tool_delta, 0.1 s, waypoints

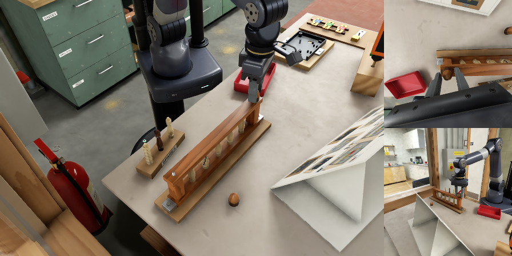R 127 513 606, -1 100 1, -44 0 -90, 33. Camera 1561, -5 72 69, 100 7 0

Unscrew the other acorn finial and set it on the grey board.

R500500509500501499500
